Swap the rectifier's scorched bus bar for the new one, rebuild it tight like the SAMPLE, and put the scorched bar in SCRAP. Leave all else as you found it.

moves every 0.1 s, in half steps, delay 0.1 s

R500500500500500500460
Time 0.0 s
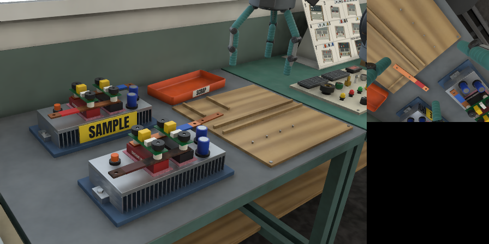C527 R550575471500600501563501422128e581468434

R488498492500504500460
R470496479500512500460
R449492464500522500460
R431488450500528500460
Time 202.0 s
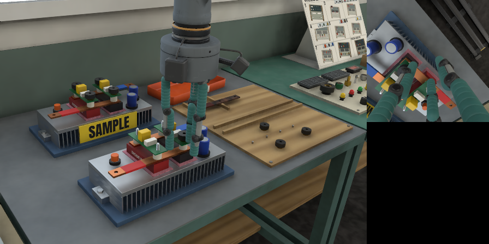C527 R505596411500600500563500422041e546482397

R483498560
R468502538
R476504505
R499500481
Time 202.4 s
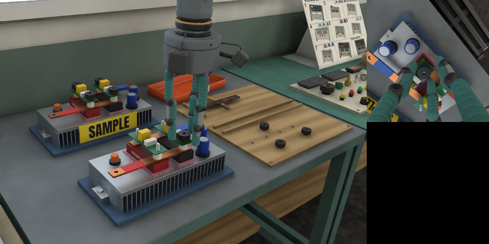C527 R505596421500600500562500422041e545483403

R516498476
R517498467
R505498459
R489498461
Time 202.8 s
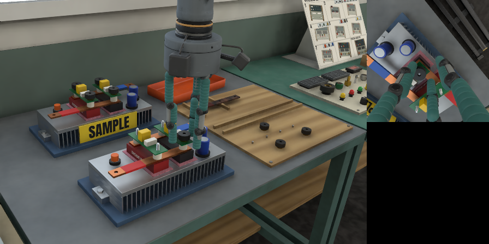C527 R506596417500600500562500422042e546482400

R482500471
R505500491
R531500514
R516498541
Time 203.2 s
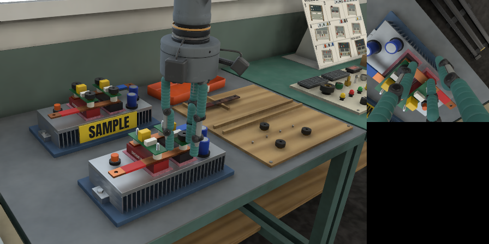C527 R505596411500600500563500422041e546482397

R482498559
R469502540
R476504505
R499500481
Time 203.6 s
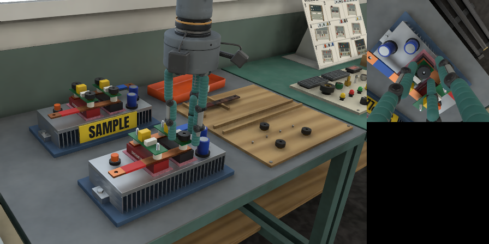C527 R505596421500600500562500422041e545483403

R516498476
R515498466
R504498460
R489498461
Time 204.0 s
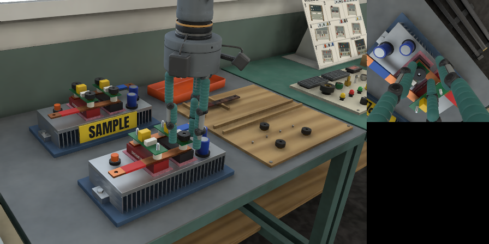C527 R506596417501600500562500422042e546482400

R479498469
R505498491
R531500514
R516500541
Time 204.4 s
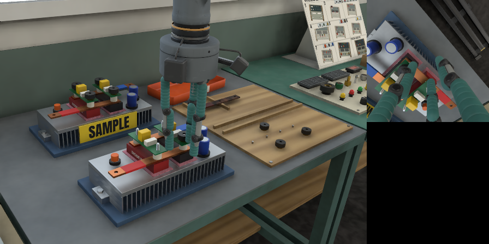C527 R505596411501600500563500422041e546482397

R484498558
R475500546
hold
hold
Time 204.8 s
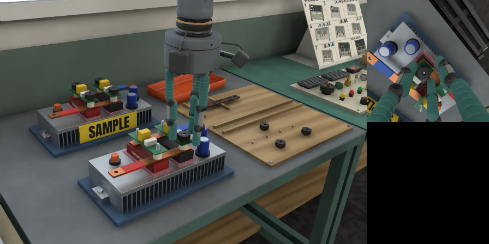C527 R505596421500600500562500422041e546482403

hold
hold
R499502503
R499502503
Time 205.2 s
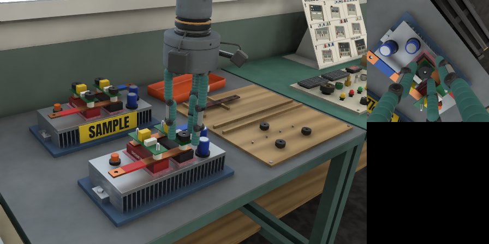C527 R505595421500600500563500422041e546482403

hold
hold
R491502495
R487500488
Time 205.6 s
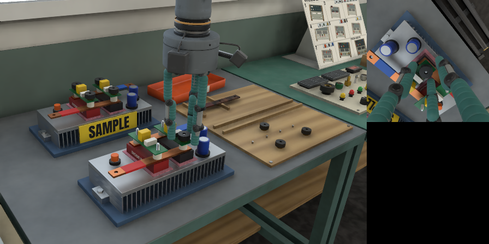C527 R505596421500600500563500422041e545483404

R498500484
R513500480
R514500469
R504500462
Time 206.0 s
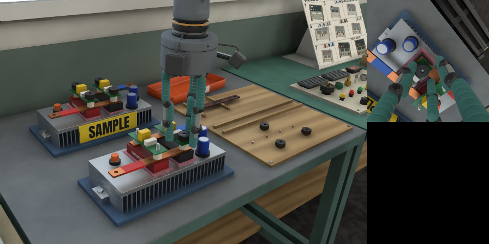C527 R505596419500600500563500422042e545482402

R490500463
R477500464
R482500466
R493500472
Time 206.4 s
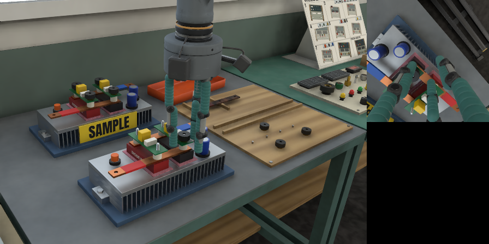C527 R506596414502600501561499421043e545483399

R510500498
R520500524497496503500
R501498551499488503500
R473498556498482501500
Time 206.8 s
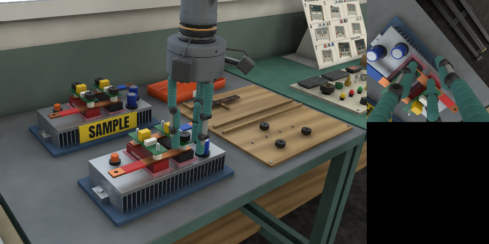C527 R508596414500600501563501422041e547481399

R473502534
R488502509500496500500
hold
hold
